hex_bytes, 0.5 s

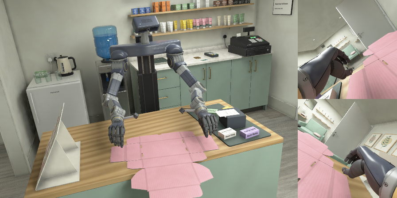R -188 624 1054, 6 72 -69, 7 -70 -72, 20, tips 15 29 124, 21 64 125, 4 65 125, -12 65 122, -27 67 109. L 239 626 1093, 7 72 -69, -7 70 71, 22, tips 15 -28 124, 21 -65 126, 4 -66 125, -12 -65 122, -28 -67 109. Base. Camera 1555, -3 35 93, 100 8 0

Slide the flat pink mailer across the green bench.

7BB6D49098B7805804E2D8038068168007E280B8007D88048007BD8017FF7C580085191292374381280EEE37FF7DE80580083E80680085280480083B8017FE83D800800800800
